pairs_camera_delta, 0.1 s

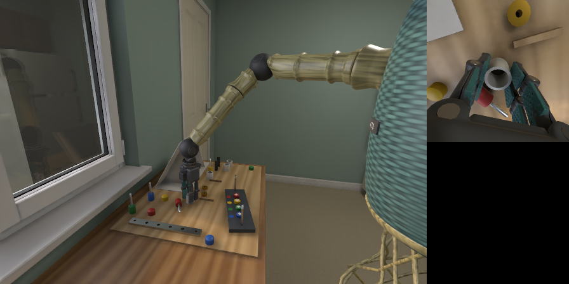R -108 249 982, -1 96 28, 70 21 -69, 35. Base. Camera 563, 1 -96 -28

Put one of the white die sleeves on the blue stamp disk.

position x=+11 y=-11 z=-10 rotation rx=-0.2 ry=-0.2 rz=-0.2 grip=-35 | base forward=+0 left=+0 turn_left=+0.0
